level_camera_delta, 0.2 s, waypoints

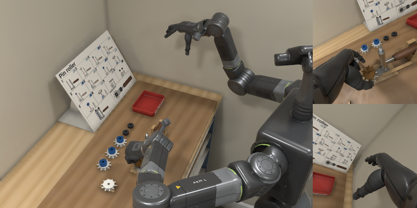R 98 769 1322, -30 92 24, -72 -38 57, 96, tips 15 -12 123, 21 106 124, 4 106 125, -13 107 122, -28 104 102. L -50 1026 910, 11 96 25, 92 0 -40, 42, tips 15 -8 125, 15 -86 125, 6 -44 74, -10 -40 66, -22 -39 60. Base. Camera 1100, 1 64 77, 100 -1 0

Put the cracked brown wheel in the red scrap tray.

R500500500t500500500i500500500r500500500 L500516500500500500492t500493500i500510500m500500500r500500499l500500499 B500500500
